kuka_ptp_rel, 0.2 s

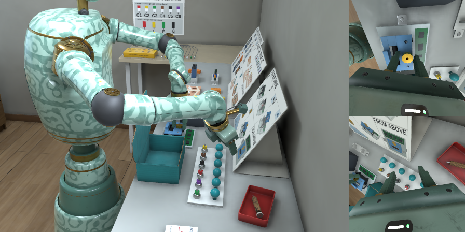R joints 80 64 -84 92 -100 62 -21, 548 -317 141, 33 40 -85, 49 -85 -21, 60. L joints 82 10 -100 94 -133 94 122, 404 -12 57, 1 -1 -100, 89 -45 1, 37. Torso joints 364. Base. Camera 352 -1306 721, 2 90 -43, 100 -2 0

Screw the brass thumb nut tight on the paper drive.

L: PTP_REL {A1 0.06, A2 -0.02, A3 -0.02, A4 -0.06, A5 0.09, A6 -0.02, A7 -0.19}
